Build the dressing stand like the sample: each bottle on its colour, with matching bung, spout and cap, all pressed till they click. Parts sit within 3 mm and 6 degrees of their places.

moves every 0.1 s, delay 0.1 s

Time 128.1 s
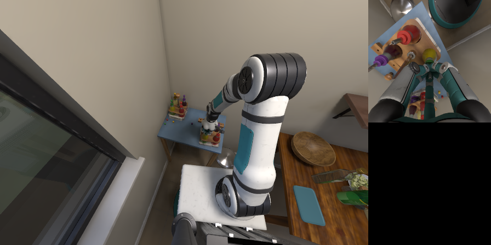C557 R539694358500600500402500521003t500492645i509498645m506508646r494508646l491497645e543544305

R501497499t500487502i512496502m507510502r493510502l488496502
R501496499t500492502m505508502
R501491499t500498501i503499501m502503501r498503501l496499501
R500483499l499500500
R497475502501501500500
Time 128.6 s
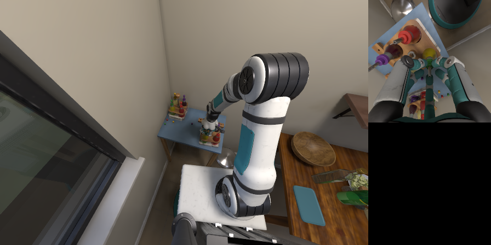C557 R539692358500600499402500521027t500478647i520493646m513517647r487517646l480493646e543543304

R493471505501502499500
R485479510501503499500
R478491516502504500500
R470503522502505500500
R465511525503507500500
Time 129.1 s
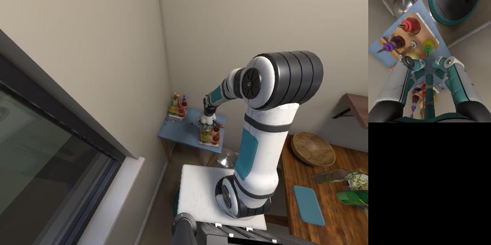C557 R532682363501600502403500525027t500479647i520493646m513518647r487517647l480493646e541540299

R461517526504507500500
R461521526504507500500
R461525527504507500500
R461527527504507501500
R461529527504507501500
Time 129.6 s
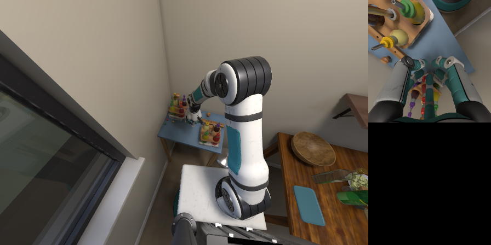C557 R512692377503600507407500537027t500479647i520493646m513518647r487517647l480493646e530550311

R462529527504508500500
R462529527504508500500
R461529527504507500500
R461529527504507500500
R463528526504507500500
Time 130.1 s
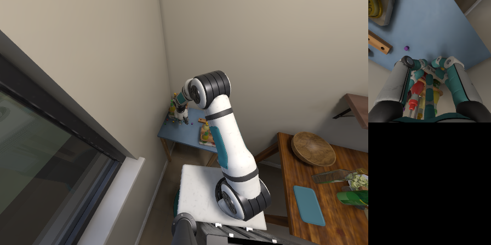C557 R491708392505599512413498549027t500479647i520493646m513518647r487517647l480493646e517569323

R468526523504506501500
R474524518504505501500
R482520512
R489516507502501500500
R496508503501501500500
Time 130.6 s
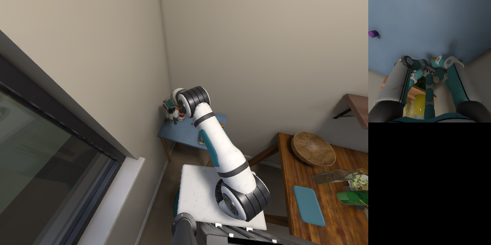C557 R475722403506598517418495558027t500479647i520493646m513518647r487517647l480493646e507589329

hold
hold
hold
hold
hold
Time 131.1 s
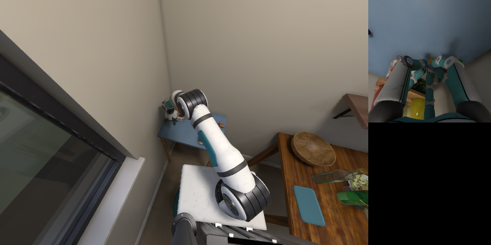C557 R474724404506598517419495558027t500479647i520493646m513518647r487517647l480493646e506591329

R501509500501500501500t500502500i498501500m498498500r502498500l502501500
R500518500t500505498i495502498m496495497r504495498l505502498
R501520499t500502500i499500500m499498500r501499500l500500501
R500514499l500500501
R501507498i501500501m501501501r499501501
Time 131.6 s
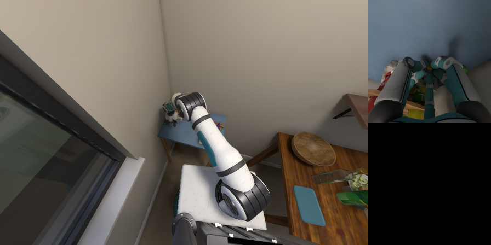C557 R473731405506598518419494558020t500482646i517494646m511515646r489515646l482494646e506596330

Rl501500500
hold
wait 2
R501500499t500502500i498500500m499499500r501498500l502501500
Rt500506500i495501500m497496500r503496500l505502500
Rr503496500
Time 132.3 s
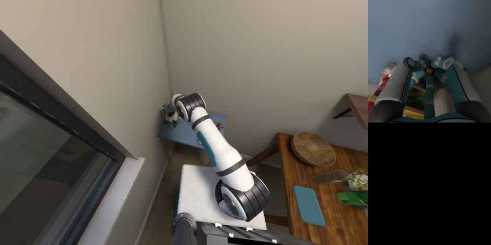C557 R473733405506598518419494558020t500482647i517494647m511515647r489515647l483494647e505598331

Rt500502500
Rt500505497i493502496m496494496r505494496l507502496
R501498499t500510494i487505492m491488492r509488492l514504492
R505492498t500512492i484506489m490486489r510486489l516505489
R510485496500499500500t500512493i484506490m490486489r510486489l516505490
